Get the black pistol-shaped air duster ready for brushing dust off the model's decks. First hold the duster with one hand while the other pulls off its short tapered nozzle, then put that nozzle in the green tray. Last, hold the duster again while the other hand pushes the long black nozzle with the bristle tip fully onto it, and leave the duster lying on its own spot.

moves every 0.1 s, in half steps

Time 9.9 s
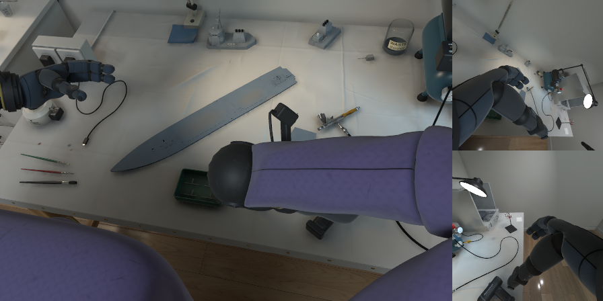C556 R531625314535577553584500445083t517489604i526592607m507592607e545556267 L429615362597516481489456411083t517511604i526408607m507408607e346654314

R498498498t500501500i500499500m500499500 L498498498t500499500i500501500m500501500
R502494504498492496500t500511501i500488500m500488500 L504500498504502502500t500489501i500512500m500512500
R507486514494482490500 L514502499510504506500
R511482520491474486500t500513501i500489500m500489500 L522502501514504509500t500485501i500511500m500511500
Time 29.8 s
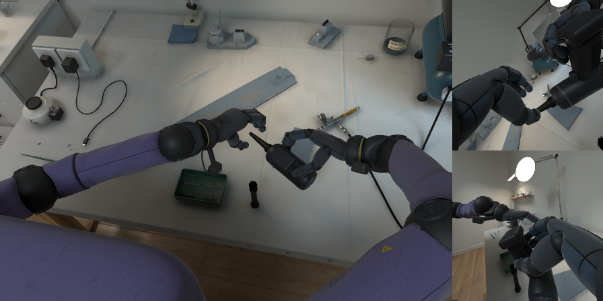C556 R516672355423562482457471586036t518514606i526566606m507566606e550612285 L495681377541588523435547439036t517486605i526435606m507435606e388655332

L516544509t500496500i500503500m500503500e528480497
L512534508m500501500e530484495
L510524506t501485497i500510497m500505499e526488493
L508516502t500495499i500504499m500502500e524490491
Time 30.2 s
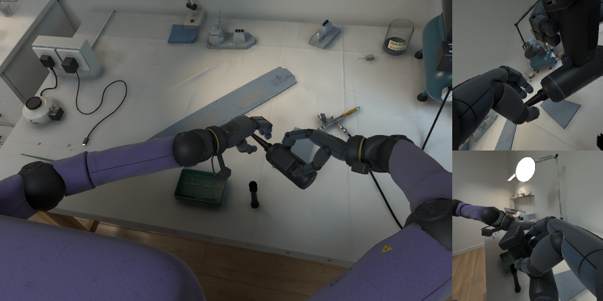C556 R516672355423562483457471586036t517514606i526566606m507566607e550612285 L498689379542588524435547440025t517479605i526439606m507439606e394652332

L502508500t501485496i500511497m500506499e514494495
Lt499507501i500496501m500496501e508496496
hold
Lt499511502
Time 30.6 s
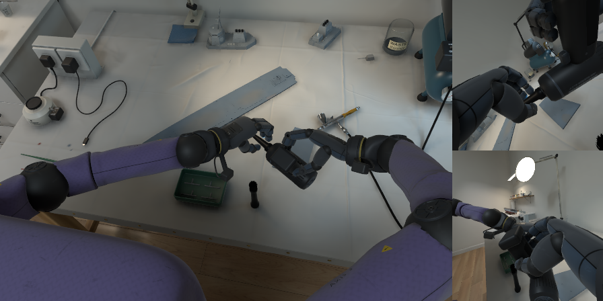C556 R516672355423562483457471586036t517514606i526566606m507566606e550612285 L499691380542588524435547440018t517475604i526442606m507442606e395651331

Lt500498501i500503501m500504501
Lm500504501
Li500505500m500505500
Lt500495500i500506500m500506500
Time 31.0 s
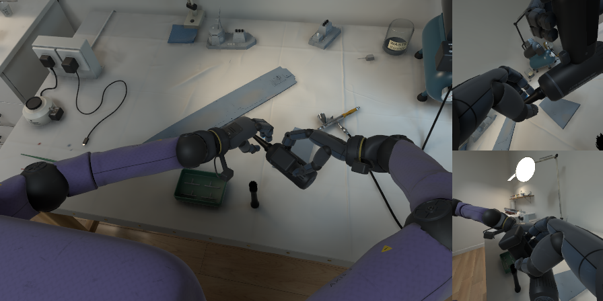C556 R516672355423562483457471586036t517514606i526566606m507566607e550612285 L499691379542588524435547440018t517476606i526443607m507443607e395651331

Lt500496500i500506500m500506500
Lt500496500i500505500m500505500
Lt500501500i500500499m500506500
R498494498502500500500 Lm500506500
hold
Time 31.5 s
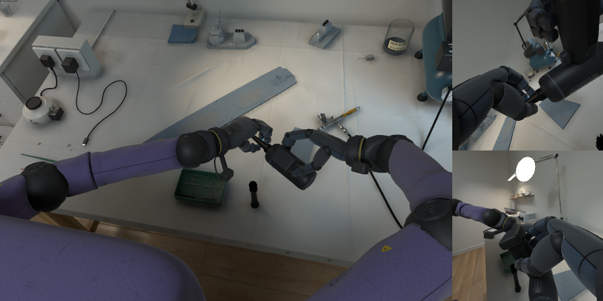C556 R516672354423562482457471586036t517514606i526566607m507566607e550612285 L499691379542588524435547440012t517476606i526448607m507448607e395651331

Lm500506500
hold
Li500498500
Lm500506500
Lt501491498i500506497m500504498
Lt502477492i500515492m500509496
Lt504466483i500523486m500513493
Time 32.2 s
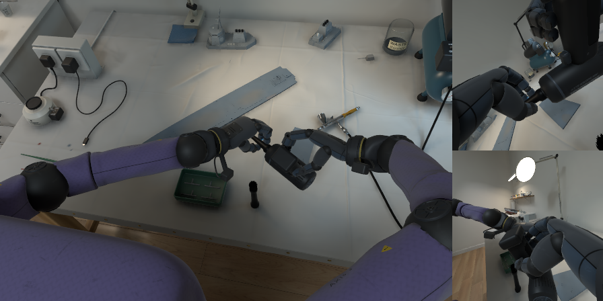C556 R516672354423561482457471586036t517514606i526566606m507566607e550612285 L499691380542588524435547440009t517474605i526450607m507450606e395651331

Lt505464481i500524485m500514493
Li500525485
Lt505466482i500525484m500515493
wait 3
L496496498
L494496500
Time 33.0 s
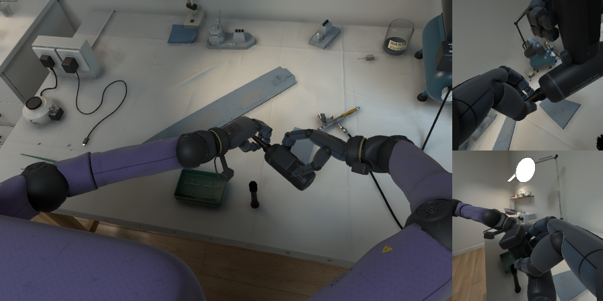C556 R516672354423561483458471586035t517514606i526565606m507565606e550612285 L499691380542588524436547439006t516472605i526450606m507450606e395651331

L492496504e500488508
L488496506e496484512
L486496507e494488510
L484496509e494492506
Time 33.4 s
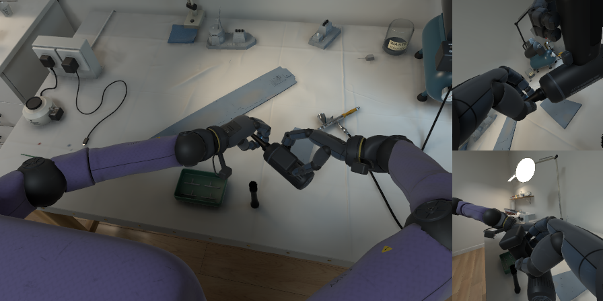C556 R516672355423561483458470586035t516515606i526566606m507566607e550612285 L498690380542588523435547440006t517472605i526450606m507450606e394649333

L479496513e494494508
Rt505538485 L477498517e492496508
L477500519e492496506
L477500519e494496506
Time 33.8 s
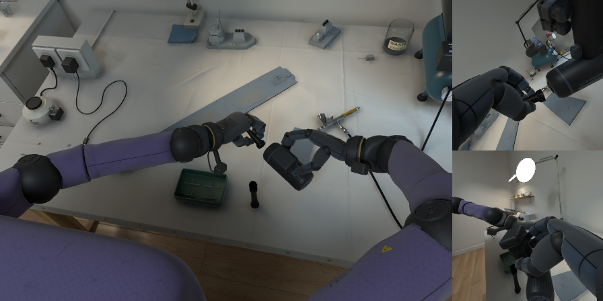C556 R516672355423561483457471586035t517515606i526566607m507566607e550612285 L495690384541588524435547440005t515471604i526450606m507450606e392649334

R498494498 L486494509500502500500e496494504
L486496509e498496504
L490496506e500496502
hold
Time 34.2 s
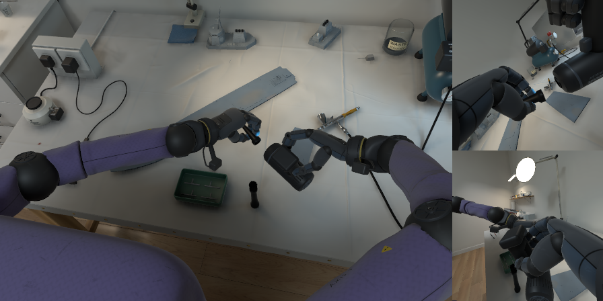C556 R516672355423562483457471586035t517515606i526566607m507566607e550612285 L493690386541588523435547440005t515471604i526451606m507451606e390648335

hold
hold
hold
L469506479494492498500
L437516462486482495500t508467483m500515492e430540509
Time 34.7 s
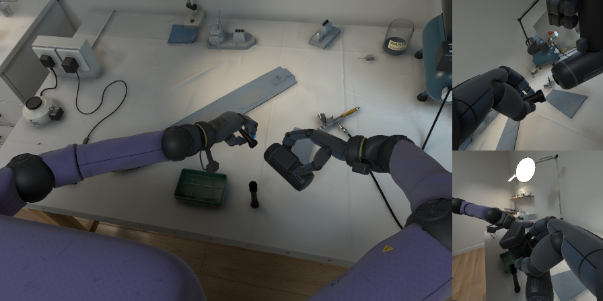C556 R516672355423561483457471586035t517515606i526566607m507566607e550612285 L489692383541588522438545436005t515471604i526451606m507451606e387650336

L422528457484476495500
L422538457484476495500
L424548455482478493500
L426550457482478493500
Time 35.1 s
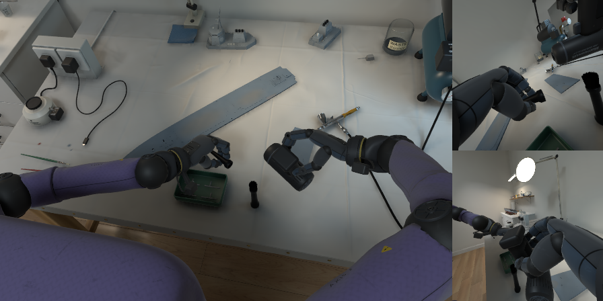C556 R516672355423562483457471586035t517515606i526566607m507566607e550612285 L472701374542589518453538421005t515471605i526451606m507451606e370663333

L431548461484480495500e447544472
L437546464486482497500e453534474
L449542470488486498500e463530475
L463534479492488498500e475524477
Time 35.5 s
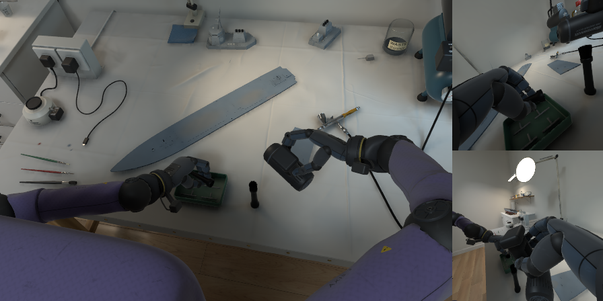C556 R516672355423562483457471586035t517515606i526566607m507566607e550612285 L460711367542590515464531412005t515471605i526451606m507451606e359671327

L478520487496494498500
hold
L498498498500500500500
hold
L498500500
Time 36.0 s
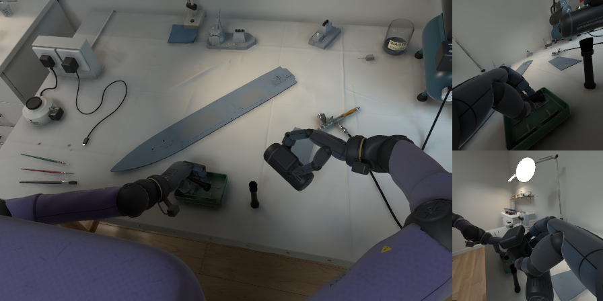C556 R516672355423562483457471586035t517515606i526566607m507566607e550612285 L458713366542590515466530411005t515471605i526451606m507451606e357673325

L498512504
L500526508
L500530508
L498524506t509467483
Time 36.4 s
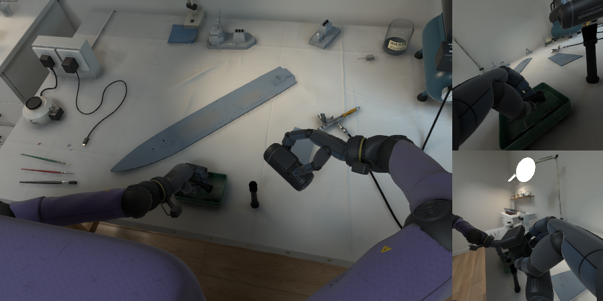C556 R516672355423562483457471586035t517515606i526566607m507566607e550612285 L458719367542590514466530411005t515471605i526451606m507451606e359674323

L498518504500498502500
L498514504
L498508502
hold
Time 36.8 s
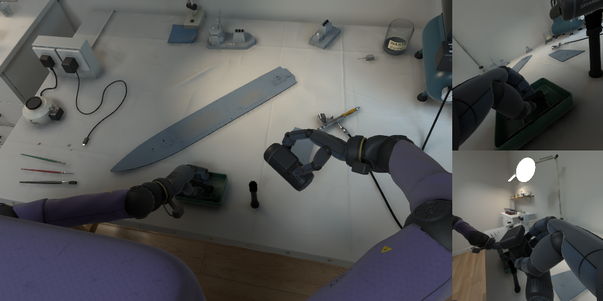C556 R516672355423562483457471586035t517515606i526566607m507566607e550612285 L458722369541590515466530411005t516471605i526451606m507451606e360675322

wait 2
Lt505482493i500513493m500508496
Lt499500500i500499500m500499500
L498496498t500502500i500498500m500498500
Lt500503500i500496500m500496500
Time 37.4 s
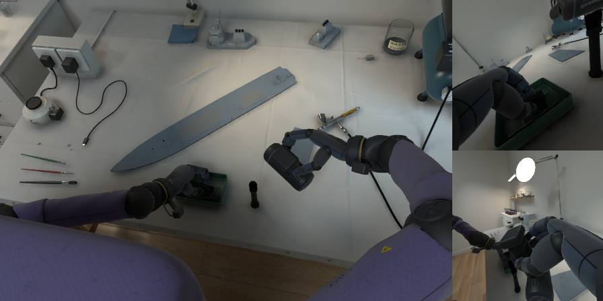C556 R516672355423562483457471586035t517515606i526566607m507566607e550612285 L458722368541590515466530411010t515474605i526449607m507449607e360675322

Lt501509500i500489500m500489500
Lt502515500i500484499m500486500
Lt501510501i500489500
hold
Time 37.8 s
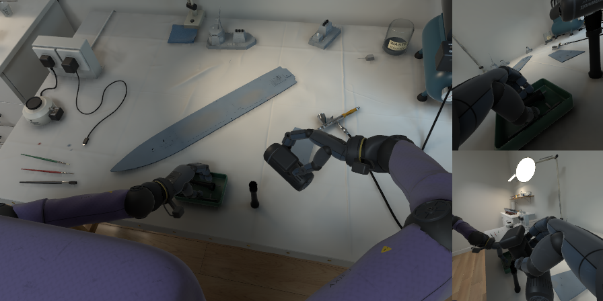C556 R516672355423562483457471586035t517515606i526566607m507566607e550612285 L458722368541590515466530411033t517484605i526435606m507435606e360675323

Lt500504501
hold
Lt500504500
Lt500504500
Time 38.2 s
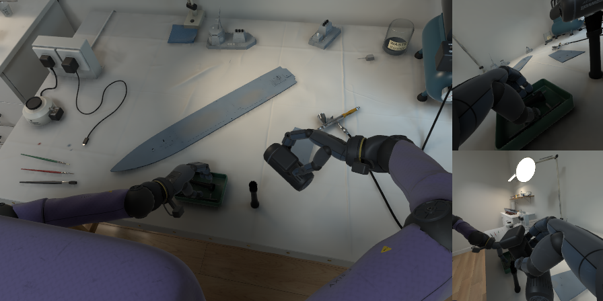C556 R516672355423562483457471586035t517515606i526566607m507566607e550612285 L458721369541590515466530411035t517484606i526434607m507434607e360675323

Lt500505500
hold
hold
L498500498
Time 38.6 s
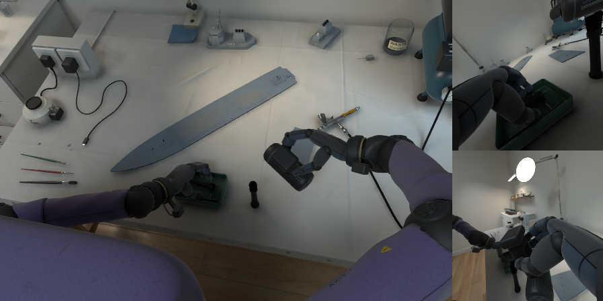C556 R516672355423562483457471586035t517515606i526566607m507566607e550612285 L458721369541590515466530411036t517485605i526434607m507434607e360675323

L498498498
L498496498
L498476496506504502500t499503500
L496444496516510507500e487476524
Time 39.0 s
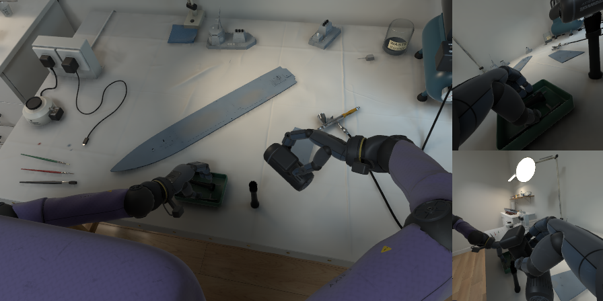C556 R516672355423562483457471586035t517515606i526566607m507566607e550612285 L458720368540590515465531412039t517488605i526434607m507434607e360675323

L500432494522514509500t500498500e487470530
L504442490526518511500
L509458482530520513500t500497500
L511470480530518513500
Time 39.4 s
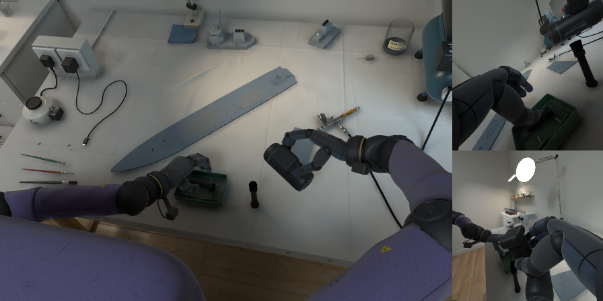C556 R516672355423562483457471586035t517515606i526566607m507566607e550612285 L460707367535589528451543424037t517487605i526434607m507434607e357670328

L513482478528518513500
L513486478530518513500
L513488478530518513500
L513490476528520513500e510488510
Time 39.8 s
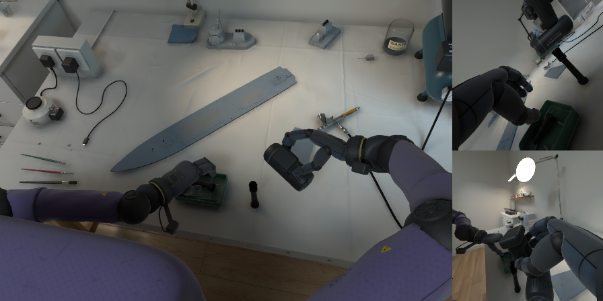C556 R516672355423562483457471586035t517515606i526566607m507566607e550612285 L462705363531586541439551440037t517486605i526434607m507434607e359669329

L513490476528520513500e510488510
L513492476530518513500e512492506
L513496476530518513500e512494504
L513496478528518513500e512492506
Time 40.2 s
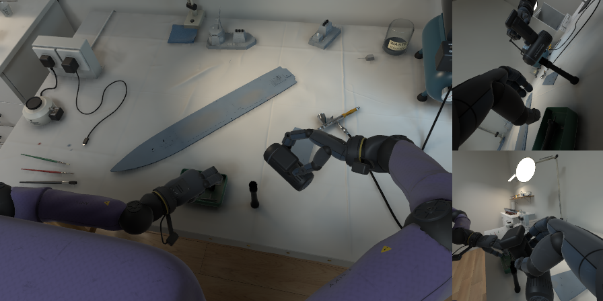C556 R516672355423562483457471586035t517515606i526566607m507566607e550612285 L466703358529577556424555464037t517486605i526434607m507434607e361667331

L513496478528518513500e512492506
L513496476528520513500e512492506
L513498476530520513500e514492507
L513498476530518513500e514490505
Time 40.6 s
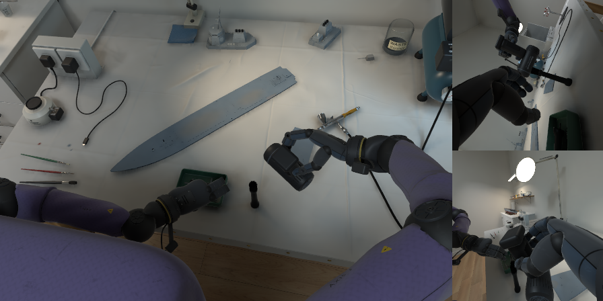C556 R516672355423562483457471586035t517515606i526566607m507566607e550612285 L470703354531567568415551487037t517486605i526434607m507434607e364665332

L511498476528518513500e516490505
L513498476528518513500e516490507
L513500478528518513500e516490507
L513500478528520513500e516488507
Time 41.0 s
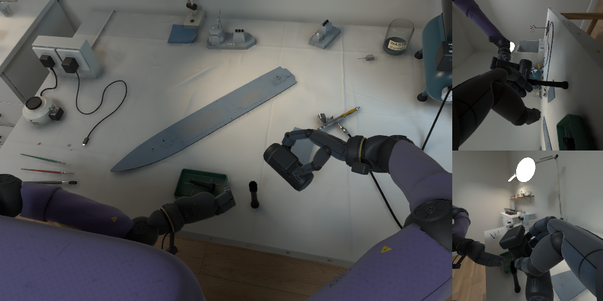C556 R516672355423562483457471586035t517515606i526566607m507566607e550612285 L473703350534555576410542509037t517486605i526434607m507434607e367663333

L513500478528520513500e516488507
L511500478530518513500e518488505
L511502478530518513500e520488505
L513500478528518513500
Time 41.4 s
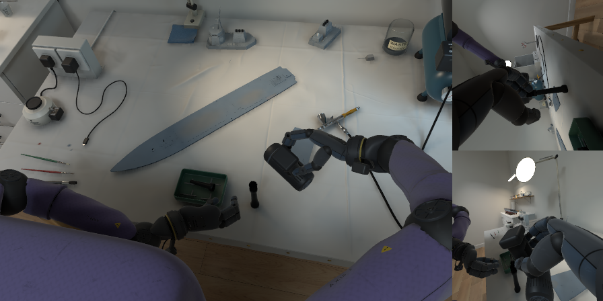C556 R516672355423562483457471586035t517515606i526566607m507566607e550612285 L477703345540541582409528531037t517486605i526434607m507434607e371660334

L513502480528518513500
L515502483528520513500
L515504483528518513500
L513506484528518513500
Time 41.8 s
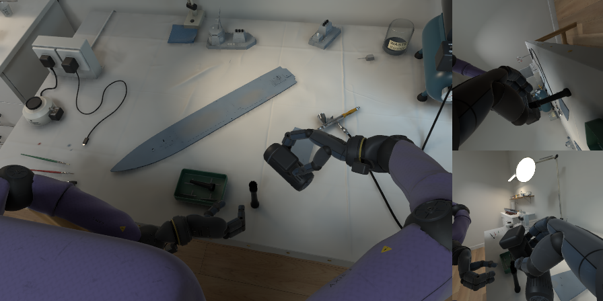C556 R516672355423562483457471586035t517515606i526566607m507566607e550612285 L480704342547530583412513546037t517486605i526434607m507434607e375658335

L514512495522514509500
L516524509512508504500
L512524510504504502500e520506491
L504510506e512498496
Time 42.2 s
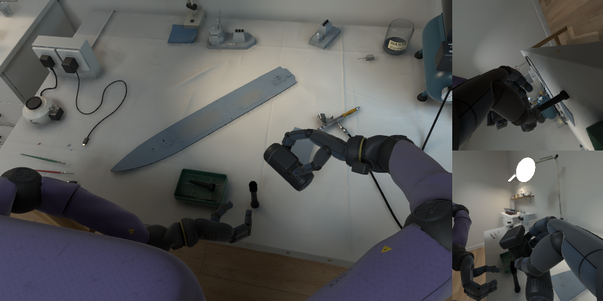C556 R516672355423562483457471586035t517515606i526566607m507566607e550612285 L484708342553522582416501554037t517486605i526434607m507434607e379658334

Le504498498
hold
hold
L511502518t500496500i500503500m500502500
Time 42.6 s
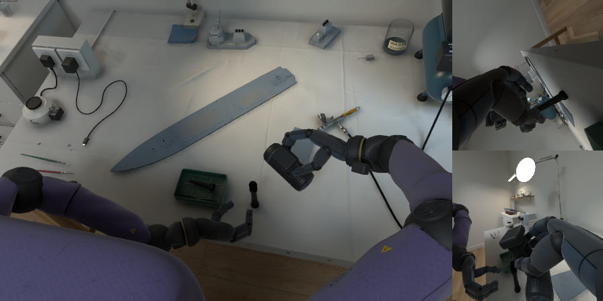C556 R516672355423562483457471586035t517515606i526566607m507566607e550612285 L484709343553522582416501554037t517486605i526434607m507434607e380658334

L527506537t501486498i500510498m500505499e515520483
L526506539502500502500t500493499i500505499m500503499e511528476
L521504533t500502500i500499500m500499500e511526478
L517500525e515518481
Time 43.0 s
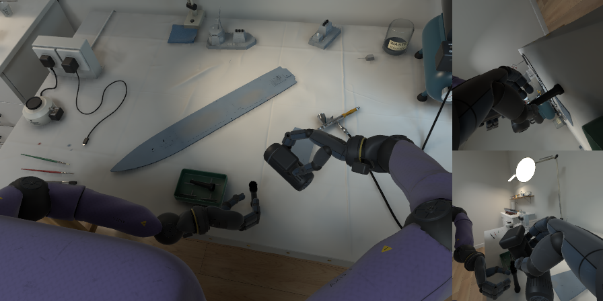C556 R516672355423562483457471586035t517515606i526566607m507566607e550612285 L490711351553522582416499554025t517478605i526438606m507438606e382662330

Rt502538485 L513502519e515512485
L506500510
hold
hold
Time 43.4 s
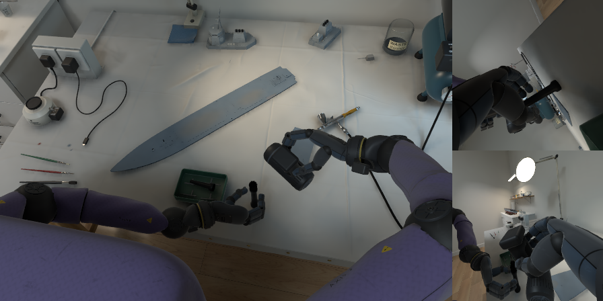C556 R516672355423562483457471586035t517515606i526566607m507566607e550612285 L492712354553523582416499554031t517483605i526436606m507436606e384664328

hold
L498496498500498500500
Lt500496500i500505500m500505500
hold
Lt500496500
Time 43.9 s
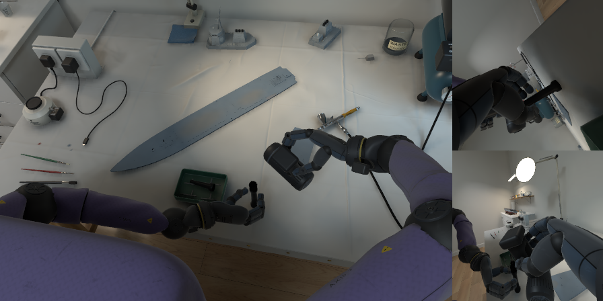C556 R516672355423562483457471586035t517515606i526566607m507566607e550612285 L492712354552523582416499554025t517480605i526440606m507440606e384664328

Lt500497500i500504500m500504500
Lt500497500i500504500m500504500
Lt500497500i500504500m500504500
Lt500497500i500504500m500504500
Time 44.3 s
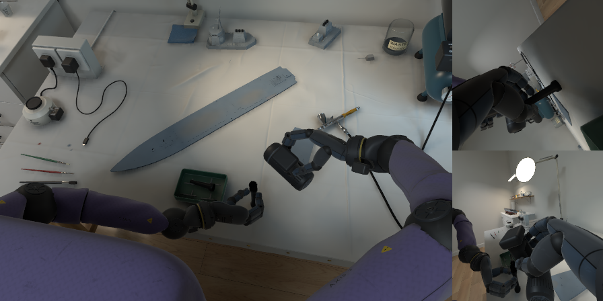C556 R516672355423562483457471586035t517515606i526566607m507566607e550612285 L492712354552523582416499554017t517477605i526444606m507444606e384664328

Lt500497500i500504500m500504500
Lt500497500i500504500m500504500
Lt500502500i500504500m500504500
Li500505500m500502500
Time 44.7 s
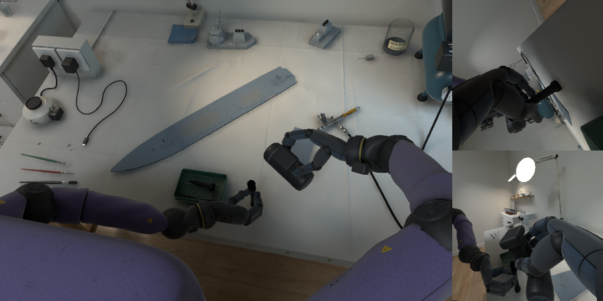C556 R516672355423562483457471586035t517515606i526566607m507566607e550612285 L492712354552523582416499554012t517475605i526448606m507448606e384664328

Lt500495499i500502499
Lt501483495i500507496m500503498
Lt502475492i500512494m500506497
Lt502477491i500514492m500508496
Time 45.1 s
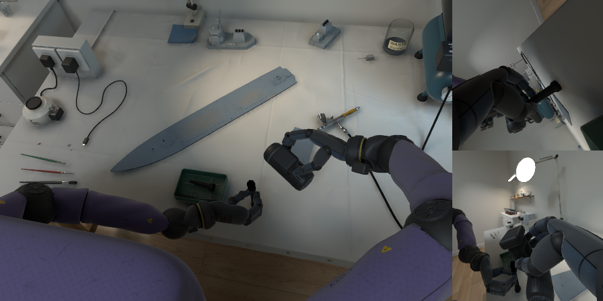C556 R516672355423562483457471586035t517515606i526566607m507566607e550612285 L492712354552523582416499554008t517473605i526449606m507449606e384664328

Lt502478491i500515492m500509496
Lt502478491i500516492m500510496
hold
hold
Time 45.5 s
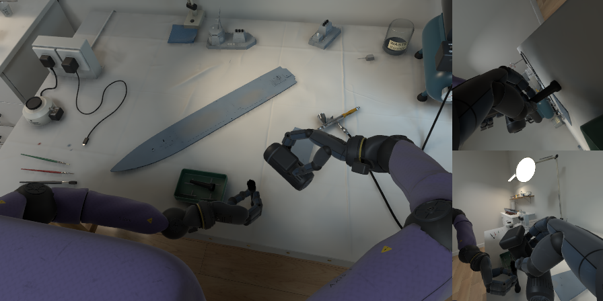C556 R516672355423562483457471586035t517515606i526566607m507566607e550612285 L492712354552523582416499554007t517472605i526450606m507450606e384664328

L498472506490496496500e492498506
L497452516478490491500e486494511
L497450522472488491500e487486516
L495460526470488491500
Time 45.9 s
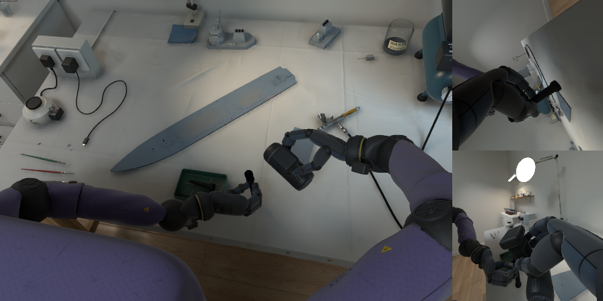C556 R516672355423562483457471586035t517515606i526566607m507566607e550612285 L492705357548532582413510548007t517472605i526450606m507450606e382662330

L495466530470488491500
Rt504538485 L495470530468486491500
L495474532468486491500
L495476534470486489500
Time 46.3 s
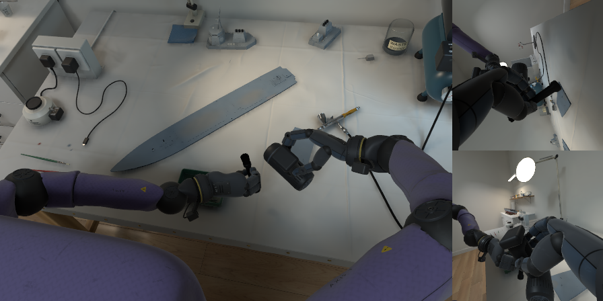C556 R516672355423562483457471586035t517515606i526566607m507566607e550612285 L491699364543547577410527534007t517472605i526450606m507450606e381659333

L493480532470488491500
L493478532470488491500
L495478534470486491500
L495480534470486491500
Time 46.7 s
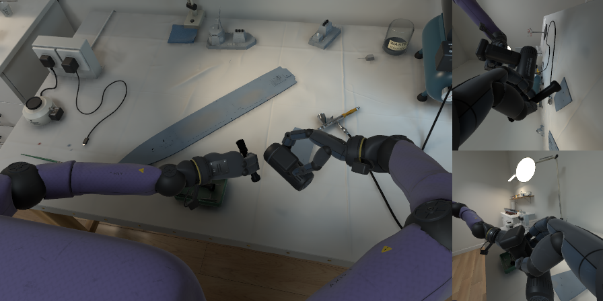C556 R516672355423562483457471586035t517515606i526566607m507566607e550612285 L490696370541559570410538520007t517472605i526450606m507450606e381656335

L495480532470488491500
L493480534470488491500
L493482534468486491500
L495482532468486491500
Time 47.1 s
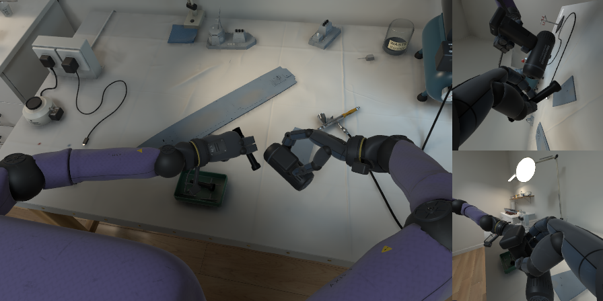C556 R516672355423562483457471586035t517515606i526566607m507566607e550612285 L489693379539573556412548498007t517472605i526450606m507450606e381651337

L495482532470486491500
L493484532470486491500
L493484532470486491500
L495484530470488491500
